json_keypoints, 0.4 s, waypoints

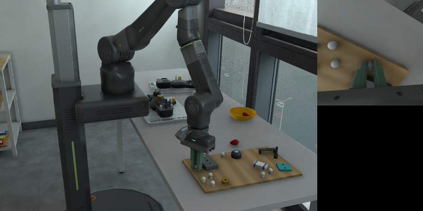R 246 -461 27, 0 0 -100, -54 84 0, 12. Base. Camera -165 -1411 637, 26 90 -35, 96 -28 0
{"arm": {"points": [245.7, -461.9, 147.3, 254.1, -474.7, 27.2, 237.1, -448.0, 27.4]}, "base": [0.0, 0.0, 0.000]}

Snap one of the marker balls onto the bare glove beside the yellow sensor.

{"arm": {"points": [265.4, -440.6, 182.0, 271.0, -448.7, 62.0, 259.9, -432.1, 62.1]}, "base": [0.1, -0.1, 0.000]}
